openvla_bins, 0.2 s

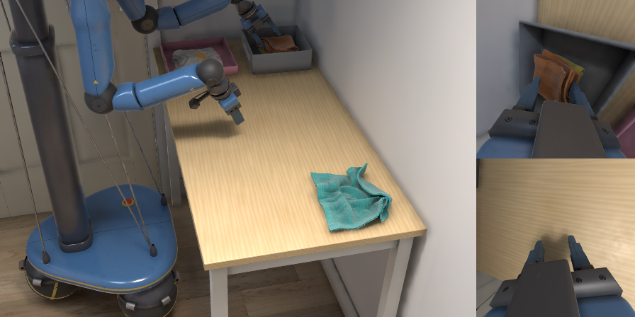R -12 -137 1897, 29 45 84, 50 68 -54, 50. L 115 -441 2266, 57 58 58, -80 57 21, 60. Base. Camera 1093, 0 -80 -60

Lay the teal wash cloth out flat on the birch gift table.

128 128 128 128 128 128 134 122 120 120 126 125 132 162 128 128 128
